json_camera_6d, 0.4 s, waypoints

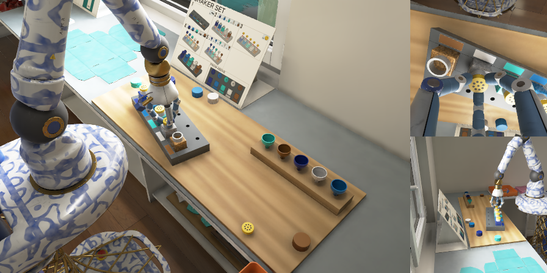R -117 -51 1063, 5 71 71, -37 -64 67, 23, tips 0 -19 145, 16 10 145, -18 10 145. Base. Camera 798, -2 -72 -69
{"arm": {"position": [-0.117, -0.051, 1.063], "rotation": [-0.926, 0.297, -0.231, -0.373, -0.641, 0.670], "gripper": 0.023, "thumb": [0.000, -0.019, 0.145], "index": [0.016, 0.010, 0.145], "middle": [-0.018, 0.010, 0.145]}, "base": [0.000, 0.000, 0.000]}

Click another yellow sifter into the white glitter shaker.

{"arm": {"position": [-0.117, -0.055, 1.059], "rotation": [-0.927, 0.296, -0.232, -0.373, -0.642, 0.670], "gripper": 0.009, "thumb": [0.000, 0.008, 0.129], "index": [-0.016, -0.010, 0.120], "middle": [0.015, -0.009, 0.119]}, "base": [0.000, 0.000, 0.000]}
